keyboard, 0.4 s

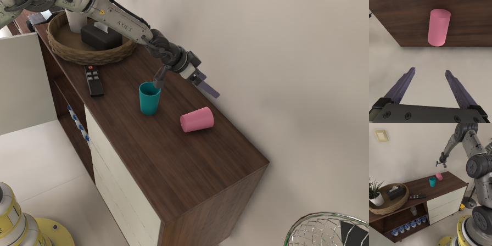R 151 607 738, 69 68 24, -38 7 92, 80. Camera 1089, 9 72 68, 99 -13 0

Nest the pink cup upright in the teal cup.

> d9 f36 w8 k2 j9
